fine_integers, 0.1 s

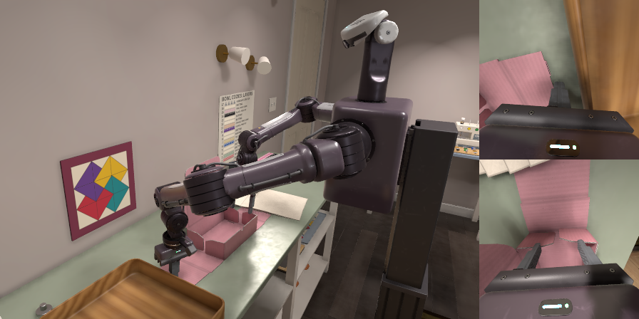R 521 -118 903, 1 12 -99, -100 2 -1, 73. L 536 287 833, 3 1 -100, 37 93 2, 0. Base. Camera -38 935 1517, 45 -83 -32, -87 -49 4
52142,-11841,90335,-21291,21746,1232,7314,53602,28741,83287,5801,30572,209,0,0,0,0

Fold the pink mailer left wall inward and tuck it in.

52028,-11991,89214,-21290,21833,1278,7393,53494,28333,83771,4449,29145,-147,12,0,8,3
